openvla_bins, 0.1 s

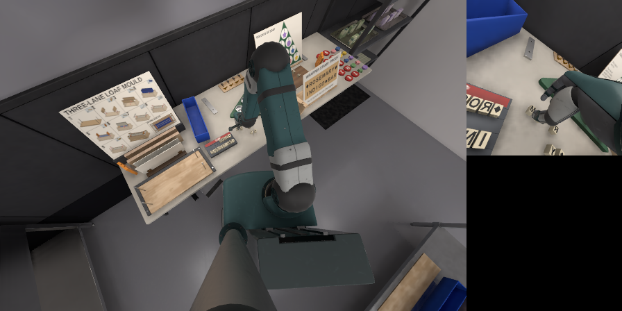R 26 -191 978, -1 38 93, -24 -90 36, 15, tips 15 26 124, 15 69 125, 6 43 74. Base. Head -3 68. Camera 893, 0 -37 -93

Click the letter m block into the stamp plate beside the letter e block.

128 128 129 128 128 128 40 128 128 128 128 128 128 128 128 128 128 128 128 128 128
